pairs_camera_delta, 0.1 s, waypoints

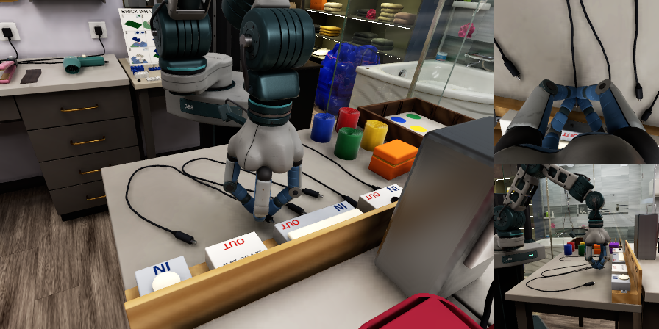R 21 70 505, -5 85 53, 100 8 -2, 6, tips 0 -10 154, 9 0 153, 0 15 156, -15 0 156. Base. Camera 360, 5 -85 -53

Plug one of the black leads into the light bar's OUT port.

position x=+7 y=-11 z=-11 rotation rx=-0.3 ry=+8.6 rz=+5.5 grip=-6 thumb thumb_x=+0 thumb_y=+6 thumb_z=-4 index index_x=-12 index_y=+0 index_z=-7 middle middle_x=+0 middle_y=-20 middle_z=-12 ring ring_x=+21 ring_y=+0 ring_z=-13 | base forward=+1 left=+0 turn_left=+0.0
